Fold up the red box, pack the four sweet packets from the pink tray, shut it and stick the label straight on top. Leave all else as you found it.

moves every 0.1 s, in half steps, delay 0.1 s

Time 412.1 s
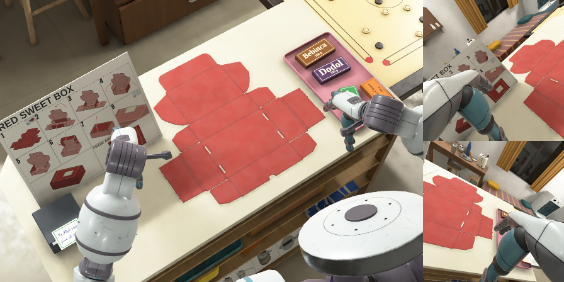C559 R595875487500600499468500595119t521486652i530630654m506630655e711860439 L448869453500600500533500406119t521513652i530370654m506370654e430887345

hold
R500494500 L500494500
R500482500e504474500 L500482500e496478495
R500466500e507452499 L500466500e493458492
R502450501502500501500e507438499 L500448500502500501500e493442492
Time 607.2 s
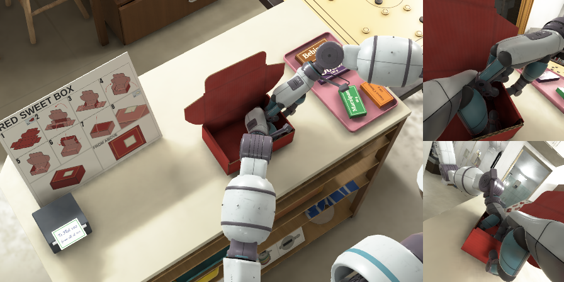C559 R553895506474595486418470451008t525536634i527572632m509556581e693835501 L551907504553580529551498414016t524467633i525416635m509446593e524892354

hold
hold
hold
hold
Lt505501502
hold
hold
hold
hold
hold
Lt505501501
hold
hold
hold
hold
hold
hold
Lt505500501
Li502506497
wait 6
Lt505500500
hold
R495524494t500507497i499503501m500500499
R496524495497500498500t500506497 L508494503
R497526498499500494500m500499499 L503492502502502501500
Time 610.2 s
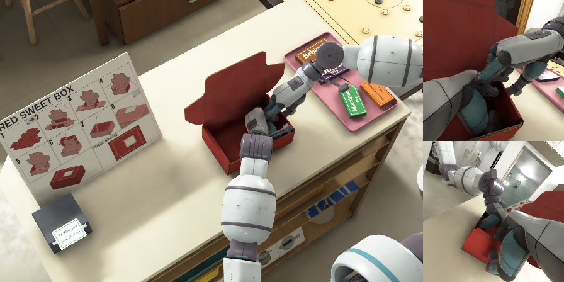C559 R553895506474595486418470451009t525536633i527574633m509557580e693835501 L552907504552580529551498414016t524467633i525416635m509446593e524892354

R500526500501500491500t500507498i500499500m500498500 L497490501499502504500
R502526504504502491500t500508497i500498499 L489488498t503500501i501506497
R505526506504502491500t500510497i501496499 L483488496499500504500
R506526509502500489500t500510497 L480488494499500504500
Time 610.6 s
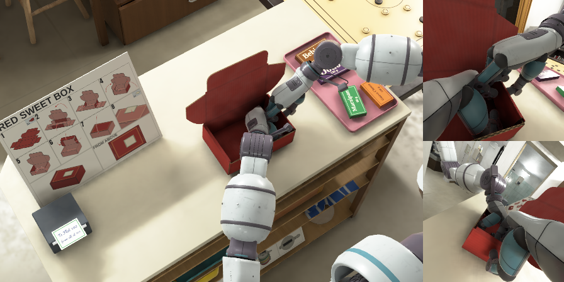C559 R554896507479597489416477450007t525538633i527573633m509557576e692832502 L551907504551581527550498413016t526467633i526417636m509446593e522891355

R504526505501500491500 L485490497499500504500t501499501
R499528502500500493500t499501501i499504503m500498515 L490494500t500499500
R499528502499500494500i499505503m500498517 Lt497500500i500501499
R499530502t499501501i499501502m499498517 Li499496502
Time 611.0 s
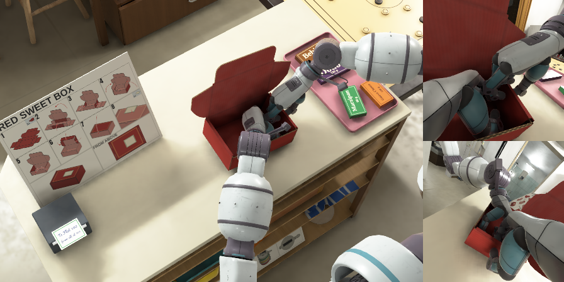C559 R555897507484598492416482449004t525540633i527574634m509555579e691830503 L548904503549583527550498413013t527467633i527422632m509446593e521890355

R501538503496500495500t500505498i500495498m499499509 L501506506i499495503
R502540504495500497500t501508497i502491496m500500502 L506506512501500498500
R502538504492500502500t501507497i502492497m500500499 L513504516t499500500
R504534505489500505500m500500498 L516504516502500497500
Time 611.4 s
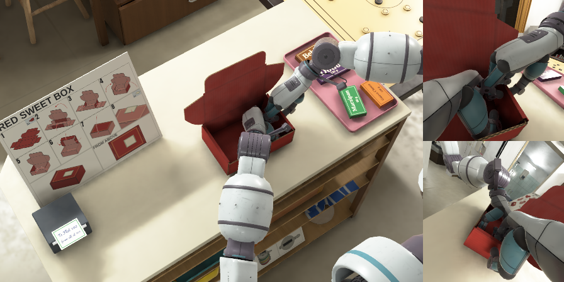C559 R554896507484598493416482449002t524542632i527573634m509556582e691831503 L549905503550582528550499413016t525467633i526417635m509446593e522891355

R502532504488500506500 L517502517
R501528503490500508500m500500499 L525502517501500496500
R499524502489500509500i500495498 L528502519501502496500i500498501
R497522501489500509500 L528504519502502497500
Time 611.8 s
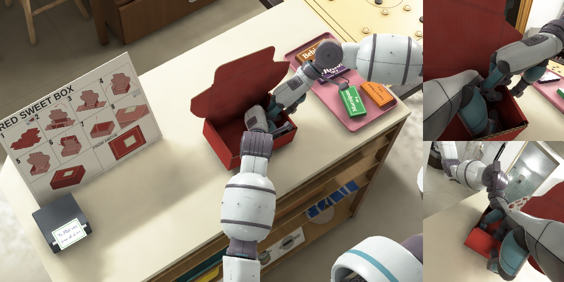C559 R555897508478597489417475450003t524540632i528569633m509557577e694834501 L551904505551581529551498414015t524467633i526418634m509446593e524892357

R497524501491500506500 L525504517
R497526498 L519504511i499498502
R493532495i500501500 L516504509501502498500e502498504
R493536495 Le501498503
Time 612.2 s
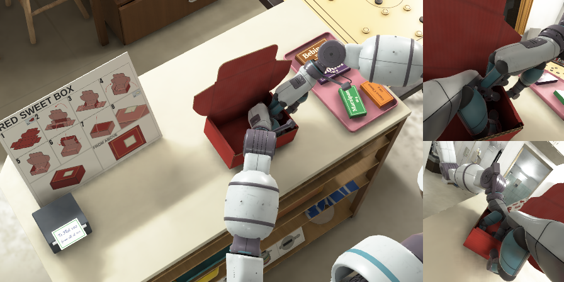C559 R555897508475596486418471451003t524539633i528566632m509558577e694835500 L553905506552580529551498414015t524467633i526417634m509446593e525892358

R495540497t501510498 Li499498503
R495544497496500499500t501510497
R496546495t501511497i500499500
hold
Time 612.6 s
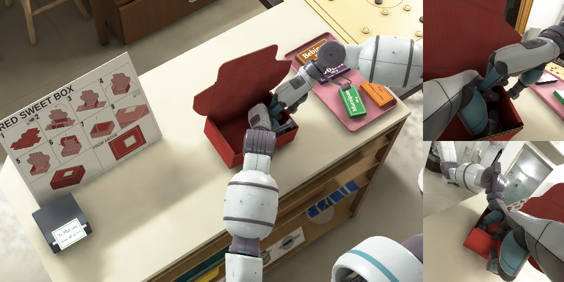C559 R555897508475596487418472451004t524538633i528567632m509557576e694835500 L554904506552580529551498414016t524467633i526416635m509446593e525891358

hold
Li499498503
R498504506500500500500 L498504506500500500500
hold
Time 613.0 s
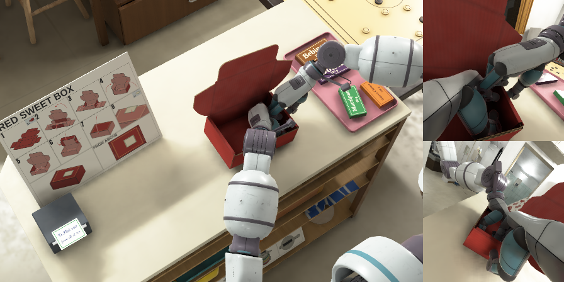C559 R555897508476596489417473450003t524539633i528567632m509558577e694835501 L553904506552580528551497414016t524467633i526417635m509446593e525891358

L499506504
Rt501510497i501496499
Rt501510496 Li500498500
R496520495494500501500t500508498i500499500 L509504504t500501500i500499500
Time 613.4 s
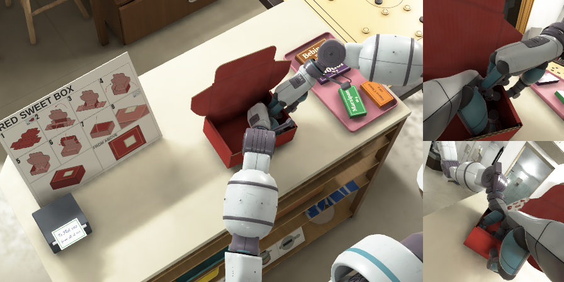C559 R555896509475596489417473450001t524541634i528567634m509557578e695835501 L553905507552580529551497414016t524466633i525415637m509446593e525891358

R494542488490500500500t500506498 L518504505504502501500i500500499
R495552487489500502500t500506498i499501500m500499501 L523504506506502502500
R496552488t500506498i499502501m500498504
R498552489t500507499i499505502m500497514
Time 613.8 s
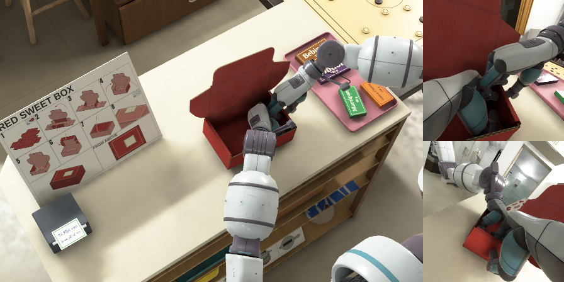C559 R554897508474595486418470452005t524537634i528568634m509557576e694837500 L553905507552580530551499414016t524466633i525414636m509446593e525891357

Rt501509499m500497516 L519504508i501502499
Rt501511499m500498518 Lt501502500i501503499
Rt501511498m500499518
Rt501512496m499500518 Li501504500
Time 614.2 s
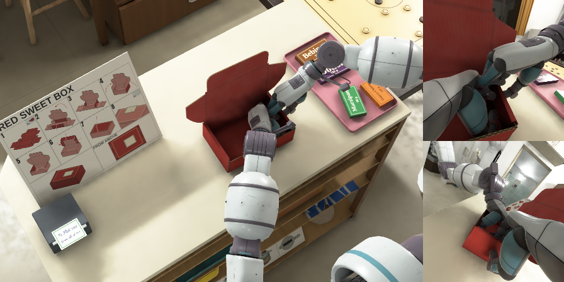C559 R554897508473595487418470451004t524539636i527572635m509556581e694837500 L553905506552580530551499414017t524467633i525414635m509446593e525892357

Rt502512495m499500518 Li501505500
R498504506500500500500t502513495m499501520 L499504504500500500500t501502501
Rt502513494m499501521 Li501505500
R493512503m499502518 Li501505500
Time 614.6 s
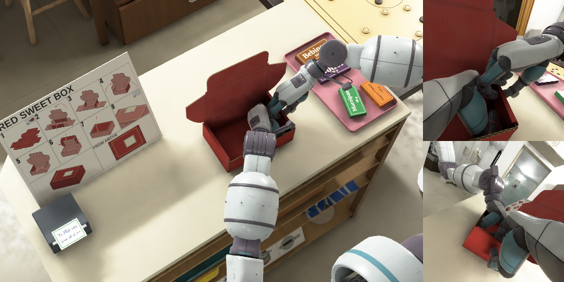C559 R555895509472595489418470451000t525546634i526575637m508553592e696836500 L553906507552580530552498414016t524468633i526417635m509446593e525892357

Rt500507496m500504516
Rt500506496i500497498m500504515 L505502503
Ri501496497 Lt501501500i500502499
R491522496t500504497i501495497m499505511 Li500501499
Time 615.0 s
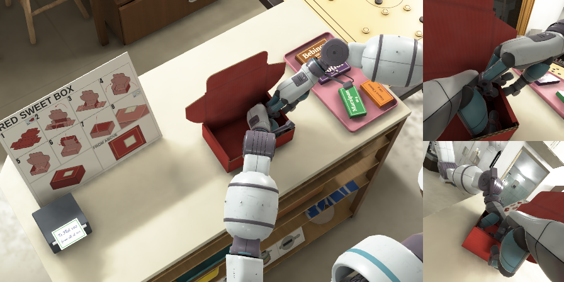C559 R555894510471595488418469452000t525547632i526575637m509552596e696836500 L553906507552580530552499414016t524468633i526418635m509446593e525892357

R490542490495498494500i501494497 L514502505
R485570483492496490500t500503498m499506510 L523500509502504501500t501500500
R484578481491496489500t500503498i501494497e461526497 L526500511i500500499
R486578481t500504499i501494497m499505513e466522496
R495506507500500500500t501506499 L497506505500500500500i500501500
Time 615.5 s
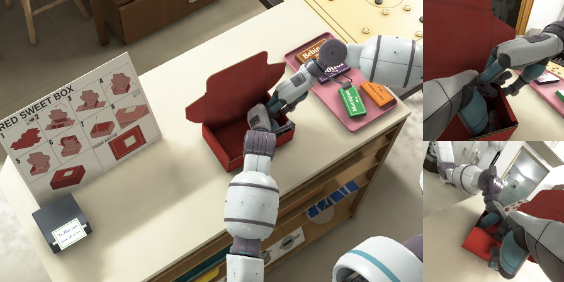C559 R554896509473595486418469452000t524543631i527572635m509553588e694836500 L553906507552580529551498414016t524467633i525416635m509446593e525891358

R497504508500500500500m499504517
Rt501505500m499504515 L497504505
Rm499504510
Lt499499500i500499500
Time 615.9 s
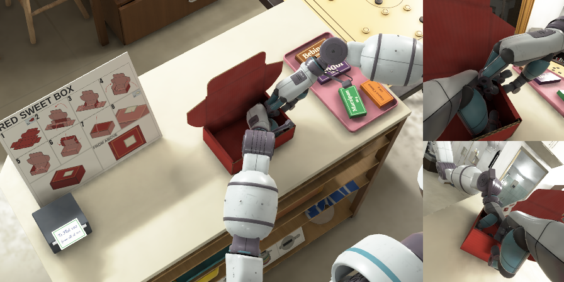C559 R554894510471595487418469453000t524547632i527574636m508554597e695836500 L552906507552580529552498414016t525468633i526417635m509446593e525892357

Rt501500500i501495496m500503509 L499500502
R496516495499498494500t501495500i501499496m500503508 L493496500498498503500
R496516495501496491500t501489502i500503496m500503507 L483488496497496508500i500499501
R495514497503494485500t500486502i499508497 L468476490495496511500
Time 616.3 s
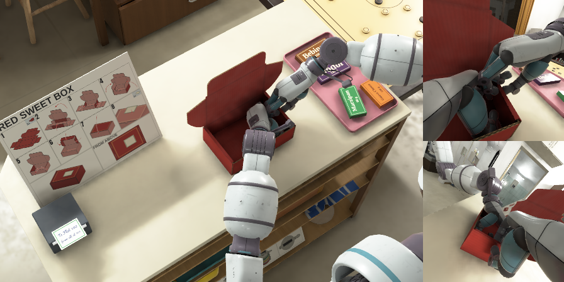C559 R554894510473595487417470452000t525544632i527575635m508553598e694835500 L552905507550581530552499415016t524467633i526416635m509446593e525891358

R493514495505492482500t499489502i499509498m500502506 L457464485494498515500
R492514494506492480500t499495500i499508500m500502505 L456446482492510519500
R493514495506494480500i499503502m500502504 L466436479492522519500
R495512497506494480500m500502503 L470428477490532518500
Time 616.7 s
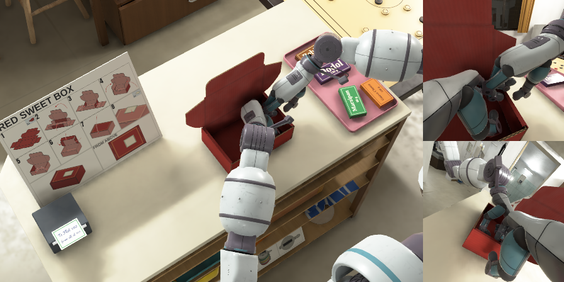C559 R554894510483598491417481448017t524532634i526585633m509554598e689831503 L544896504541588525550502413016t524467633i526416636m509446593e516885359

R495510497506494480500i500499502m500502502 L475428473490534518500
R497494498508494481500m500502501 L471428468491534516500
R498478499507496483500m500501500e478464514 L467438460494534515500
R504460505506498487500m500501499e490460515 L455450442499534512500
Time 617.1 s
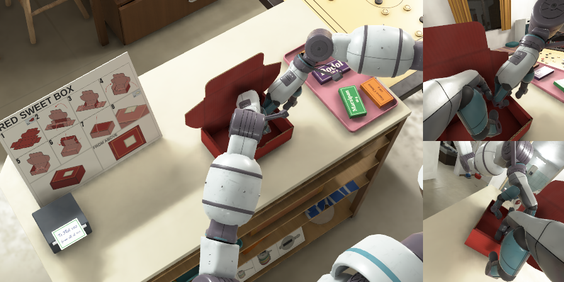C559 R554893510495600495417493444018t524532634i526584635m509555598e684826505 L538882497534593512529502404016t524467633i526416636m509446593e502874361

R514452512506500492500t500498499i499502500m500499496e505462511 L446462426503532509500
R535460527507500497500t500495500i499505500m500499496e525472505 L441470416506530509500
R551468542507500500500t500491501i499508501e543476501 L440470415508530510500
R567480558506500502500t497490507i498510506e556482497 L441476413506530509500
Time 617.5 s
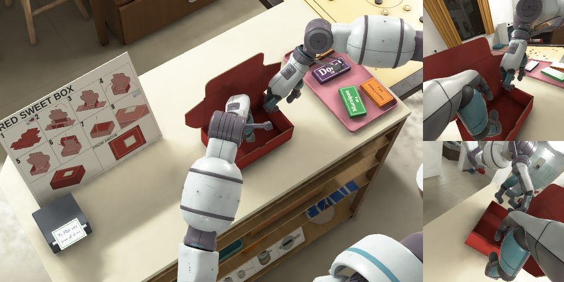C559 R559884514500600500418500443022t524529633i525588635m509555594e689820507 L527873483528596509508507401016t524467633i526416636m509446593e491865346

R574482565505500503500t496489512i497510512e561484493 L440476415506530509500
R576484569505500503500t497490515i497510516e560486490 L439476416506530509500
R573488570508500503500t500490512i499506511e556488490 L438474414507530507500
R563492575508500503500t503492507i500504505e542490492 L438474414507530507500
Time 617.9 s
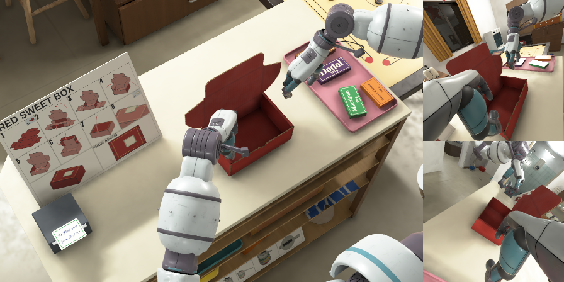C559 R573880527497600504418500443044t520515648i521603651m509555593e701817505 L514868466522597509486512402016t524467633i526416636m509446593e483856328

R554496581505500503500i500505502e525492495 L438476414506528509500
R541500589503498502500t502498501 L439474416508528510500
R532508595503498502500t501498501 L441476420507528507500
R522512598506500502500t498499500 L452482435505524506500
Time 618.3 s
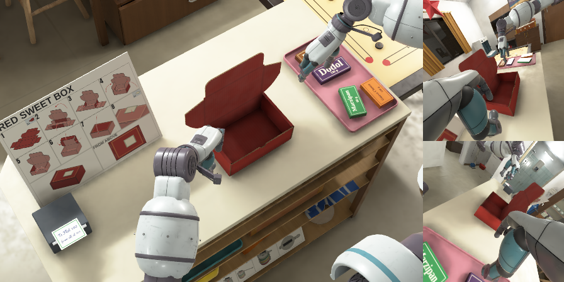C559 R584879544494599508418500443053t523509653i521608654m509555593e703816504 L502862449517598512466517407016t524467633i526416636m509446593e480846310

R518514600506500502500 L466488455502516504500
R517512602506500502500e459498510 L484496477
R516512596506498502500 L493498493
R513510577
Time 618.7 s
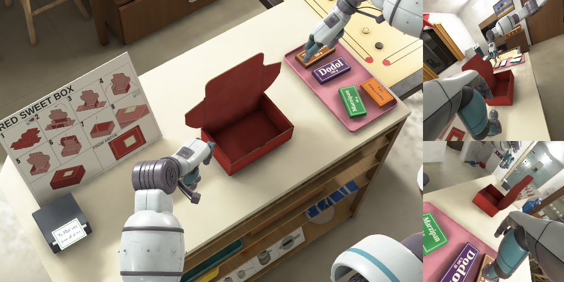C559 R588881564492599511418500443053t521508653i521608655m509555593e695817506 L496860441515598512457518411016t524467633i526416636m509446593e479842305

R508506552
R505504525
hold
R500500500503500499500
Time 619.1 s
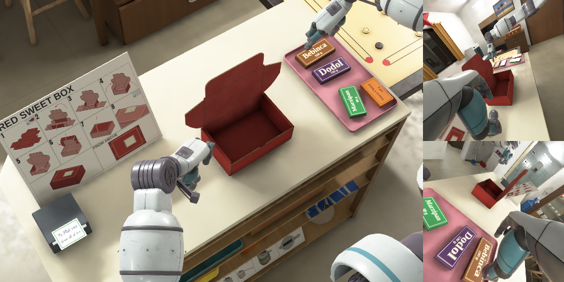C559 R590882574491599512419500442053t521508653i521608655m509555593e690817507 L496860441516598512457517411016t524467633i526416636m509446593e479842305

hold
R500502500 L500502500
hold
hold
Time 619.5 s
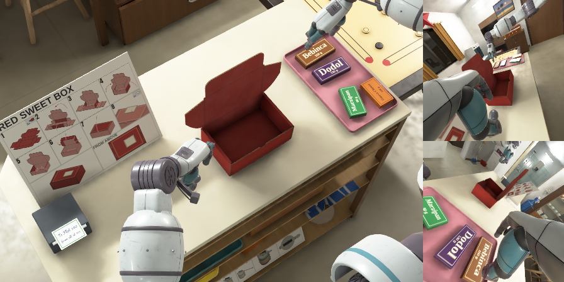C559 R590882574491599513419501442053t521508653i521608655m509555593e691817507 L496860441516598512457517411016t524467633i526416636m509446593e479842305

R501500496 L501498496
R501498496
hold
R500500500
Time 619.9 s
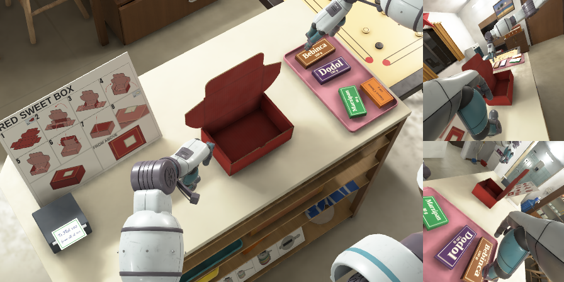C559 R590882573492599513419501442053t521508653i521608655m509555593e691817507 L496859440516598512457518411016t524467633i526416636m509446593e479842305

R500502500
hold
Ri500501500
Rt500492500i501510498m499502506
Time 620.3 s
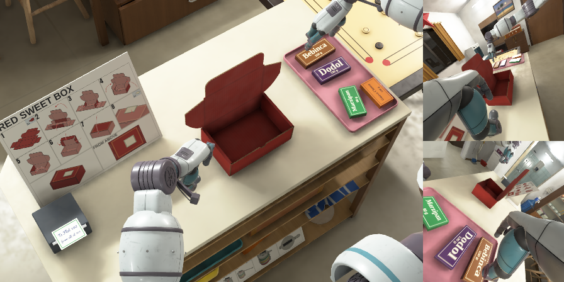C559 R590882573492599513419501442053t521508653i521608655m509555593e691817507 L496859441516598512457517411016t524467633i526416636m509446593e479842305

Rt499476497i503528491m498519530
Rt500460487i506539484m497562546
Rt500460480i507535482m498592531
Rt500472481m499582506
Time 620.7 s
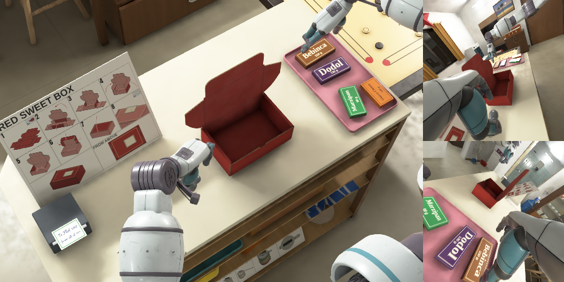C559 R590882573492599513419501442119t521476647i526642643m506593637e691817507 L496859440516598512457517411016t524467633i526416636m509446593e479842305

Ri503512491
Rt502493493m500517492
Rt501498497
hold
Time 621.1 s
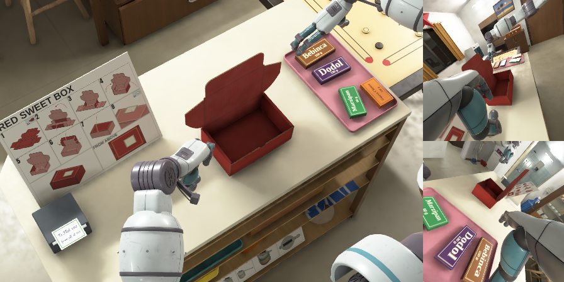C559 R590882573491599513419501442119t521456631i530659631m505659632e691817507 L496859440516598512457517411016t524467633i526416636m509446593e479842305

R500502500t500506506i500498502m500499502
R500506500t500511510i500494506m500495506
R500514500t500511509i500491509m500491509
R501524503t500506504i500490509m500489509
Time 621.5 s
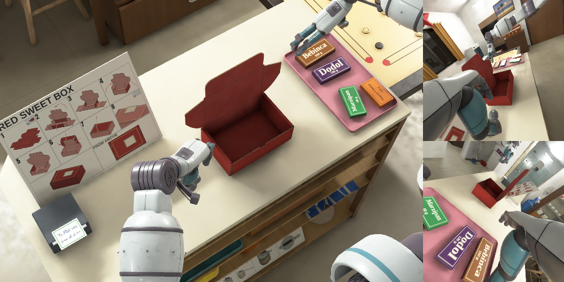C559 R590883573492599513419501442119t521463638i530656635m505657635e691818507 L496859440516598512457517411016t524467633i526416636m509446593e479842305

R501532503i500494505m500492506
R499534504501500503500i500494504m500495504
R501536503i500496503m500496503
R501536503502498501500t500501501
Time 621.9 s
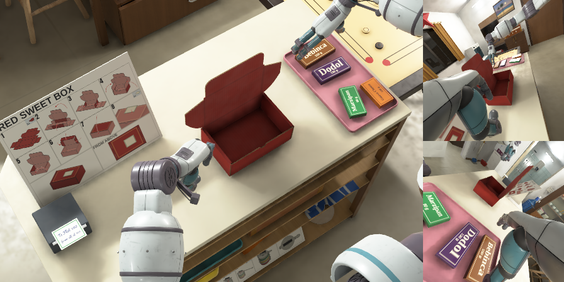C559 R590889574491599513419500442119t521467640i530646643m505647644e690821506 L496860440516598512457517411016t524467633i526416636m509446593e479842305

R499536502e491508499
R499536502t500501501m500500501
R501534503t500503502i500497502m500498502
R501528503t500506504i500495504m500496504
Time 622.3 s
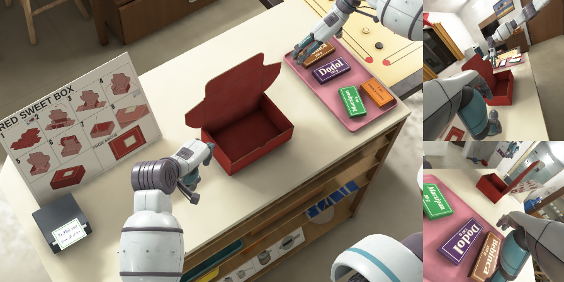C559 R590897574490599513419500441119t521469642i529644644m506645645e688824506 L496860440516598512457517411016t524467633i526416636m509446593e479842305

R501518503502500501500t500509505m500495503
R502510501t500509505i500494503m500495503
Rt500503501i500495503m500495503
hold
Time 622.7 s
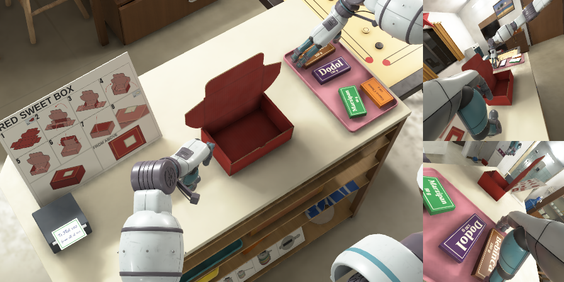C559 R590900575490598514419500441119t521478648i529638649m506639650e687825505 L496859440516598512457517411016t524467633i526416636m509446593e479842305

R500500500t500499500
R500504500
R500506500t500503501i500496501m500498500
R500510500t500503501i501500500m501500500
